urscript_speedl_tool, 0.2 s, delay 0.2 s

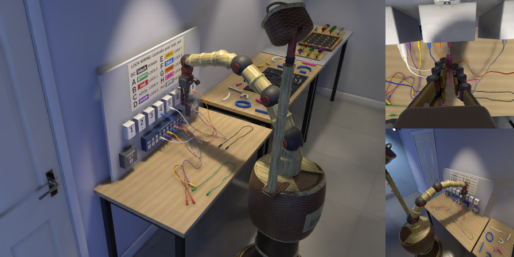R -34 1176 2154, -4 100 3, 53 0 85, 10. Base. Camera 1453, 1 54 84, 100 -1 0

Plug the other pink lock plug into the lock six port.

speedl(in_tool([0.003, 0.000, 0.002, 0.00, 0.00, 0.00]), a=5)
rq_move(255)
set_base([0.000, 0.000, 0.00])
